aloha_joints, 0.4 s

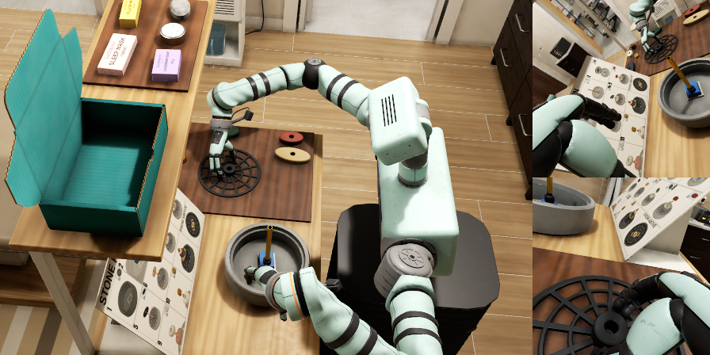R joints 68 66 -53 86 145 -80 -4, 523 -199 28, -38 22 -90, 50 87 0, 48, tips 13 9 104, 20 69 105, 5 69 105. L joints 112 114 -64 107 165 -102 11, 380 351 312, 0 0 -100, -65 76 0, 81, tips 13 10 103, 18 -89 104, 3 -90 105. Torso joints 189. Base. Camera 389 893 1345, 1 -63 -78, -100 -7 4
[1.952, 1.994, -1.120, 1.871, 2.874, -1.775, 0.196, 1.00, 0.013, 0.010, 0.103, 0.018, -0.089, 0.104, 0.003, -0.090, 0.105, 1.191, 1.151, -0.928, 1.494, 2.524, -1.402, -0.063, 0.59, 0.013, 0.009, 0.104, 0.020, 0.069, 0.105, 0.005, 0.069, 0.105, 0.189, 0.000, 0.000, 0.000]

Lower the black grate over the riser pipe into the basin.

[1.952, 1.994, -1.120, 1.871, 2.874, -1.776, 0.197, 1.00, 0.013, 0.010, 0.103, 0.018, -0.089, 0.104, 0.003, -0.090, 0.105, 1.188, 1.152, -0.928, 1.497, 2.521, -1.401, -0.064, 0.46, 0.013, 0.015, 0.104, 0.020, 0.064, 0.105, 0.005, 0.065, 0.105, 0.189, 0.000, 0.000, 0.000]
